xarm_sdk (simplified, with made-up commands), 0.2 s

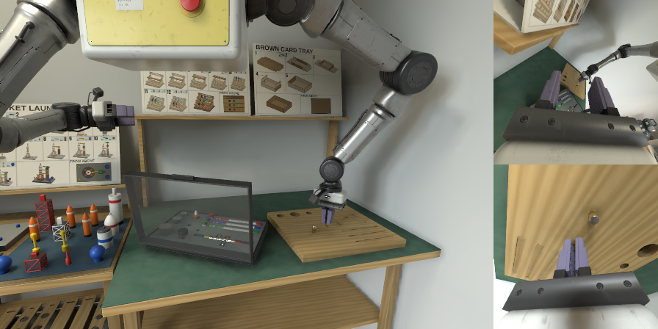R 228 -416 68, 0 0 -100, 50 87 0, 5. L 255 250 391, 47 -88 0, -76 -41 50, 47. Base. Camera -562 -199 422, 97 7 -22, 7 -100 2
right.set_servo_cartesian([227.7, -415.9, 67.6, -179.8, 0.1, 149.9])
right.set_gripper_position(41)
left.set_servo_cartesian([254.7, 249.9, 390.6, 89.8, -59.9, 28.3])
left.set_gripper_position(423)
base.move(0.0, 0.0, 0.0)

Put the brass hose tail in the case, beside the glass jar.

right.set_servo_cartesian([224.1, -387.0, 104.6, -179.8, 0.1, 155.9])
right.set_gripper_position(3)
left.set_servo_cartesian([254.9, 249.8, 390.7, 89.8, -59.9, 28.3])
base.move(0.1, -0.1, 0.0)
